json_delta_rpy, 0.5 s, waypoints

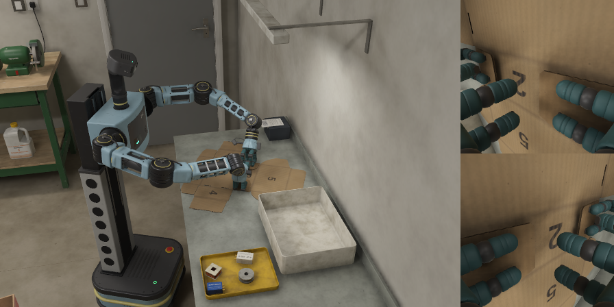R 587 0 18, 3 64 -77, 4 77 64, 32, tips 19 -24 108, 19 24 109, -19 24 109, -19 -23 108. L 591 88 18, -3 -64 -77, 5 77 -64, 31, tips 19 23 108, 19 -25 109, -19 -25 110, -19 23 108. Base. Camera 903 -1667 1222, -18 83 -53, 98 20 -2

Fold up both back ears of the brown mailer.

{"right": {"position": {"x": 0.0, "y": -10.6, "z": 51.5}, "rotation": {"roll": -5.7, "pitch": 0.3, "yaw": 0.0}, "grip": 0.31, "thumb": {"thumb_x": 0.0, "thumb_y": -4.7, "thumb_z": 2.9}, "index": {"index_x": 0.0, "index_y": 0.3, "index_z": 0.1}, "middle": {"middle_x": 0.0, "middle_y": 0.3, "middle_z": 0.1}, "ring": {"ring_x": 0.0, "ring_y": -2.7, "ring_z": 1.8}}, "left": {"position": {"x": 0.4, "y": 10.0, "z": 51.0}, "rotation": {"roll": 5.4, "pitch": 0.0, "yaw": 0.0}, "grip": 0.32, "thumb": {"thumb_x": 0.0, "thumb_y": 4.7, "thumb_z": 3.6}, "index": {"index_x": 0.0, "index_y": -0.3, "index_z": 0.1}, "middle": {"middle_x": 0.0, "middle_y": -0.3, "middle_z": 0.1}, "ring": {"ring_x": 0.0, "ring_y": 4.0, "ring_z": 2.0}}, "base": {"forward": -0.2, "left": 0.0, "turn_left": 0.0}}
